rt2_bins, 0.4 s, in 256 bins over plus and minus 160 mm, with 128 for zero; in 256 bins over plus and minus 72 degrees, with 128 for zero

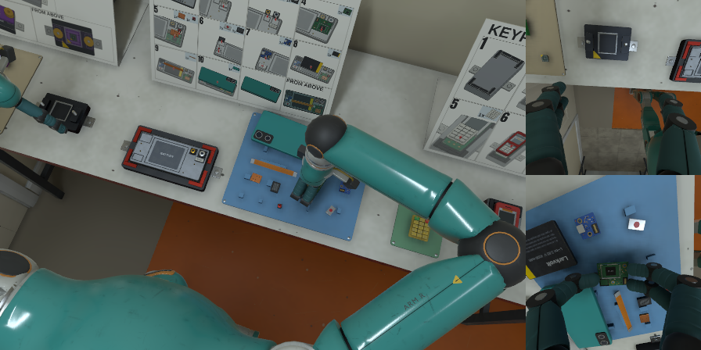R 455 -181 871, 0 -1 -100, -96 28 0, 33, tips 0 -26 129, 12 24 130, -12 24 130. L 380 393 990, 1 -1 -100, 0 -100 1, 126, tips 0 75 145, 12 -74 147, -12 -74 147. Base. Camera 134 -175 1794, 31 10 -94, 29 -96 -1

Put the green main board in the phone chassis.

0 128 128 132 128 128 128 195 128 128 128 128 128 128 128 128 128 128 128 128 128 128 128 0 128 128 128 128 128 128 128 128 128 128 128 128
